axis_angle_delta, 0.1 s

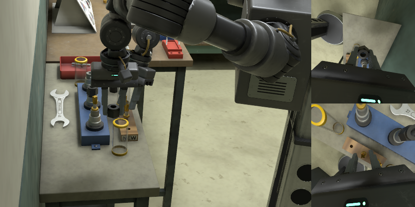R 438 87 80, 17 29 -94, 87 -50 0, 34. L 432 303 178, 0 0 -100, 96 27 0, 29. Base. Camera 211 1352 786, 10 -87 -48, -99 -15 7

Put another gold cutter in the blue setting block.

right position: 0.0 0.0 -1.4; rotation: 0.00 -0.96 0.26 0.1
left position: 0.0 0.0 0.0; gripper: 0.0
base: 0.0 0.0 0.0
